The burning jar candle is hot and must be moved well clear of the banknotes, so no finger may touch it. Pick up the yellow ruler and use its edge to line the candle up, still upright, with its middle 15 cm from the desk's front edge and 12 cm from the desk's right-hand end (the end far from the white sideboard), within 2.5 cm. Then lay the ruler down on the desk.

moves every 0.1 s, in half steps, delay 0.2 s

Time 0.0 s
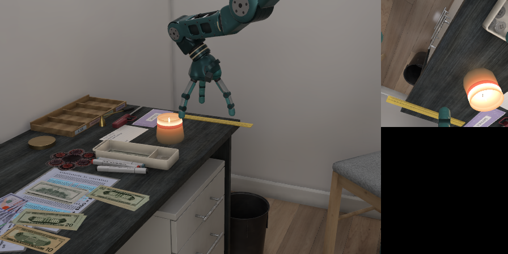C521 R506626605500600500409500543148t500416653i573542653m427542653e534545569

hold
R502498504500496500500t500506500i495497500m505497500
R505496510500490502500t500512500i490494500m510494500
R509492517498482504500t500511500i490494500m510494500
R516488525498474506500t500509500i491495500m509495500
R518484531498468506500t500506500i491495500m509495500
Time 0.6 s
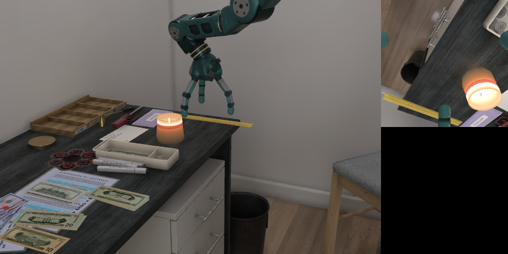C521 R507625607498600499406499535130t500427653i563537653m437537653e535546569

R520482533496464506500t500505500i491495500m509495500
R520480535496464506500t500505500i491495500m509495500
R521480537498466506500t500507500i491495500m509495500
R521480537498466506500t500508500i496498500m504498500
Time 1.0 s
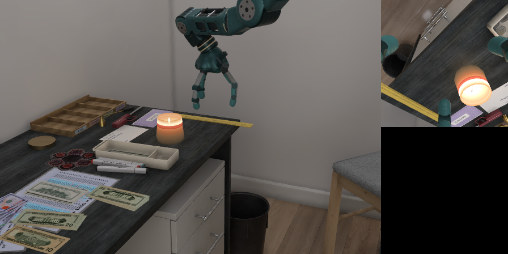C521 R511621614494600496401494510109t500434653i553531653m447531653e539548570

R523478538498466506500t500508500i496498500m504498500
R523474540499466508500t500498500i499499500m501499500
R523472542499464508500t500503500i489494499m511494499
R525472542498464506500t500500499i499499500m501499500
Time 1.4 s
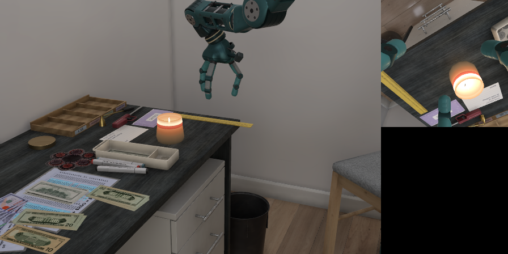C521 R516615624489599491403488481096t500440653i547527653m453527653e543549572

R525470544498466506500t500505500
R525466546498466506500t500504500
R527464548498466506500t500503500
R528462552499464508500
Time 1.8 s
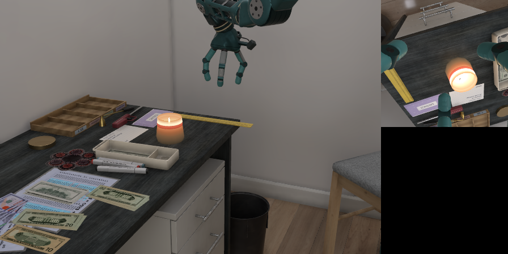C521 R521609632487598487411483459091t500445653i546526653m454526653e547548576

R530460552499464508500
R532458554498466506500
R532456556498466506500
R532452558498466506500
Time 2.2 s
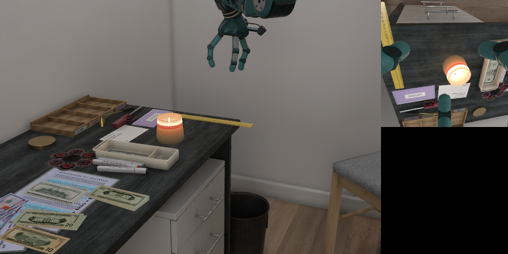C521 R528600644486597482426478437091t500446653i546527653m454527653e550543583

R532452560498466506500
R532452560498466506500
R532454556498468506500
R525464544498474506500
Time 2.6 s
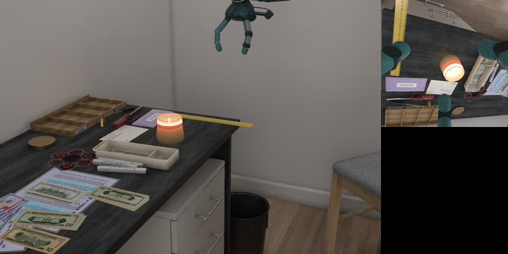C521 R535590657487596476446473420091t500446653i546527653m454527653e554532594

R516476529498482504500
R509486515500492502500
hold
hold
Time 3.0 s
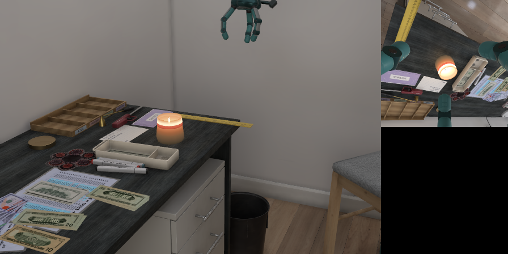C521 R539584664488596473459470414091t500446652i546527653m454527653e557523600

hold
hold
hold
R500504500
R500512500e500514500
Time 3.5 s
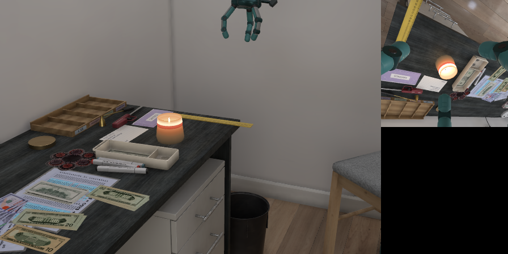C521 R539584664488596474459471414091t500446653i546527653m454527653e557523600

R500522500e500526500
R500530500e500534500
R500536500e500538500
R500544500e500540500
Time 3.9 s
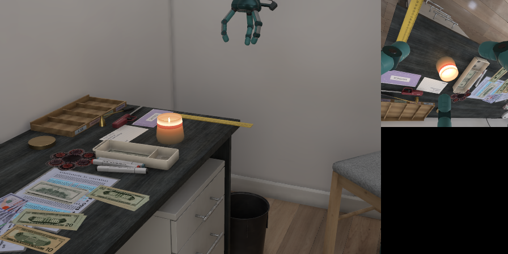C521 R539589664488596474459471414091t500446653i546527653m454527653e557528600

R500552500e500540500
R500550500e500540500
R500542500e500540500
R500538500e500542500
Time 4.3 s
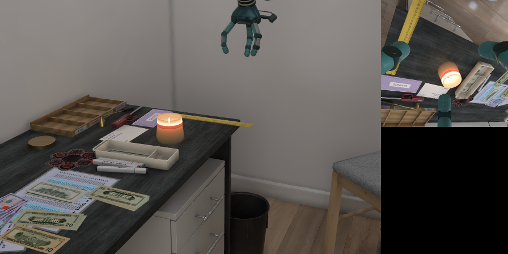C521 R539599664487596474459471414091t500446653i546527653m454527653e557537600

R500542500e500542500
R500542500e500542500
R500540500e500542500
R500540500e500542500
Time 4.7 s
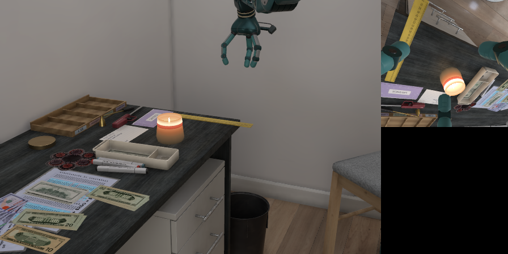C521 R539609664488596474459471414091t500446653i546527653m454527653e557546600

R500544498e500542500
R500542498e500540500
R500538500e500538500
R500536500e500540500
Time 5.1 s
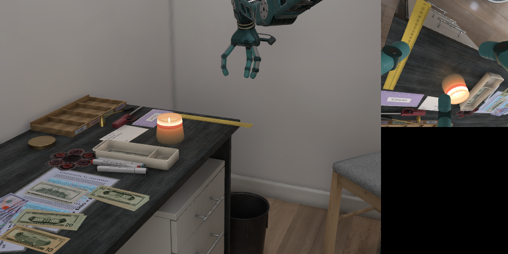C521 R539618664488596474459471414091t500446652i546527653m454527653e557555600

R500536500e500540500
R500540500e500540500
R500540500e500540500
R500540500e500540500
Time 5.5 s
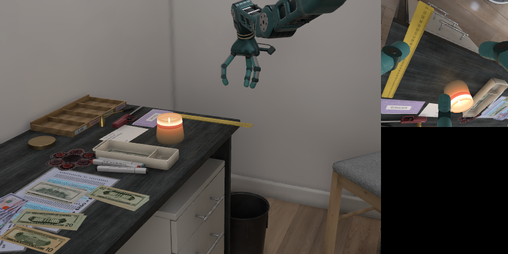C521 R539626664488596474459471414091t500446653i546527653m454527653e557564600

R500540500e500540500
R500540500e500540500
R500540500e500542500
R500540500e500544500
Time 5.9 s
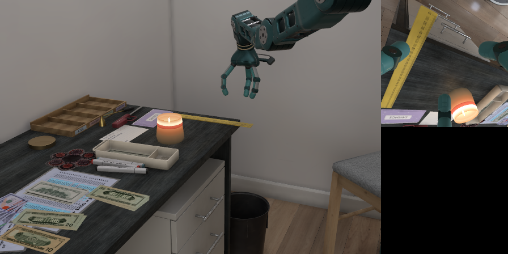C521 R539635664488596474459471414091t500446653i546527653m454527653e557573600

R500542500e500544500
R500544500e500544500
R500544500e500544500
R500540500e500544500
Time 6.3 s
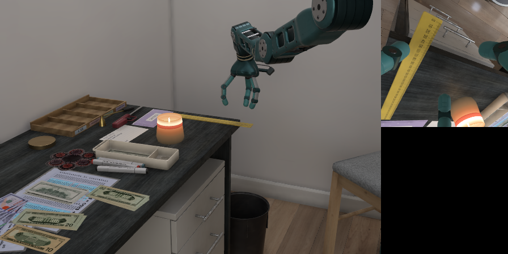C521 R539645664488596474459471414091t500446653i546527653m454527653e557582600

R500534498e500544498
R500524498e500536498
R498516500e500522500
hold
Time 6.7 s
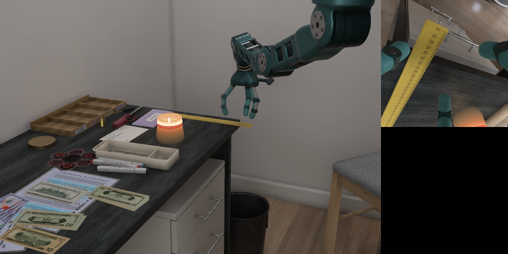C521 R539653664488596474459471414091t500446652i546527653m454527653e557592600

hold
hold
hold
Ri496497500m504497500
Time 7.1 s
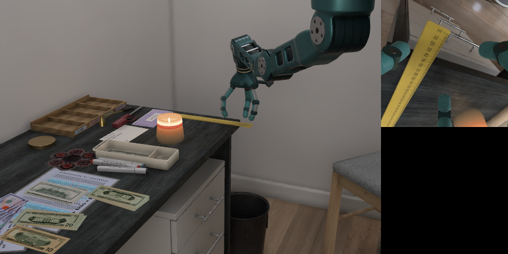C521 R539653664487596474459471414091t500446653i546527653m454527653e557592600

Ri489494501m511494501
Ri491495501m509495501
Ri491495501m509495501
Ri490495500m510495500
Ri490494500m510494500
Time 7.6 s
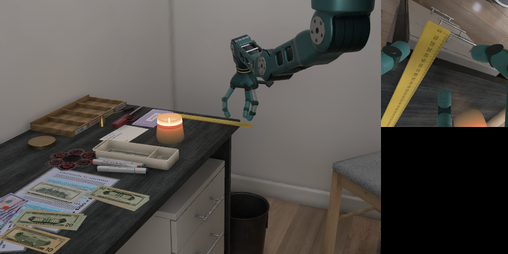C521 R539653664487596474459471414076t500446652i537521654m463521654e557593600

R500502500i490494499m510494499
Ri490494499m510494499
Ri491495499m509495499
hold
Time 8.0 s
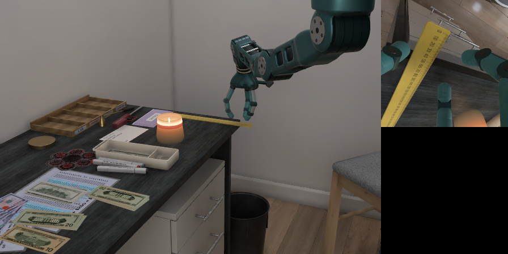C521 R539653664488596474459471414058t500446652i525514653m475514653e557592600

hold
hold
R500508498
R500518498498498502500
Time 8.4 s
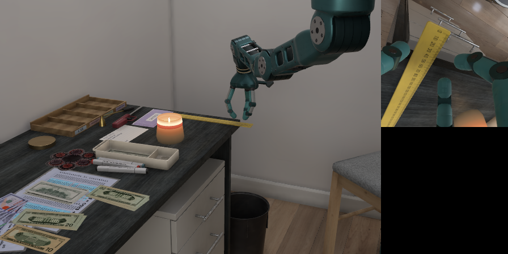C521 R539653664488596474459471414049t500446652i519511653m481511653e557592600

R500528498
R500532498498500500500
R498528498
R498518500
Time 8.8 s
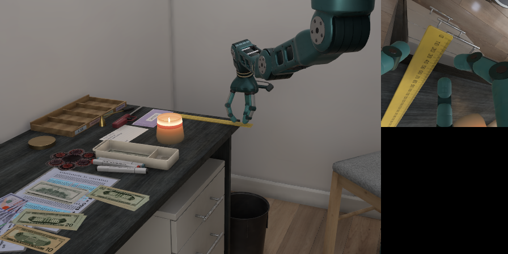C521 R539659663487595472460469414049t500446652i519511653m481511653e557591601

hold
hold
hold
hold
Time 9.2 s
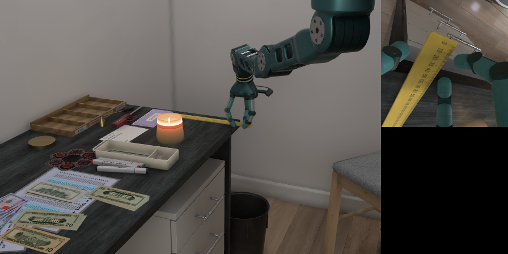C521 R539661663487595472460469414049t500446652i519511653m481511653e556590601

Rt500517500
Rt500507504
Rt500513502
Rt500515500
Rt500519498
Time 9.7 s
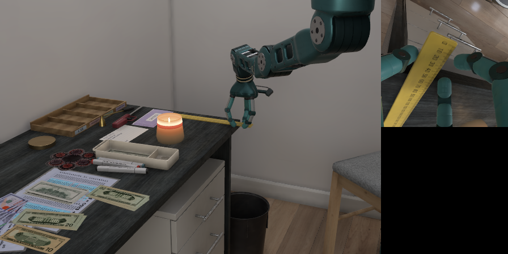C521 R539661663487595472460469414042t500456655i519511653m481511653e556590601

Rt500517498
Rt500516498
Rt500516497
Rt500517495
